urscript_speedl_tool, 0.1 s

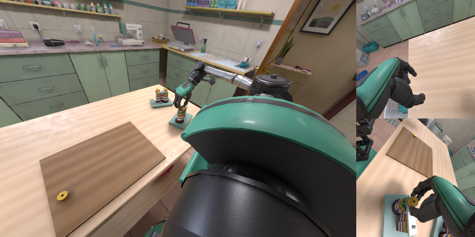R 66 369 557, 1 100 0, -83 1 -55, 19, tips 13 31 123, 24 65 125, 6 64 124, -10 40 63, -21 40 57. L -575 294 -112, 12 97 22, 87 0 -49, 31, tips 15 -15 124, 15 -79 125, 6 -44 74, -10 -40 66, -21 -39 60. Base. Head -61 36. Camera 1294, 8 63 77, 99 -12 0

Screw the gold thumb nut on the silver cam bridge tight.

speedl(in_tool([0.001, 0.003, 0.001, -0.06, -0.02, 2.10]), a=5) # right
rq_move(246) # right
set_thumb([0.000, 0.000, 0.000]) # right
set_index([0.000, 0.000, 0.000]) # right
set_middle([0.000, 0.000, 0.000]) # right
set_ring([0.000, 0.000, 0.000]) # right
set_little([0.000, 0.000, 0.000]) # right
speedl(in_tool([0.000, 0.000, 0.000, 0.00, 0.00, 0.00]), a=5) # left
rq_move(172) # left
set_thumb([0.000, 0.000, 0.000]) # left
set_index([0.000, 0.000, 0.000]) # left
set_middle([0.000, 0.000, 0.000]) # left
set_ring([0.000, 0.000, 0.000]) # left
set_little([0.000, 0.000, 0.000]) # left
set_base([0.000, 0.000, 0.00])
set_head([0.00, 0.00])
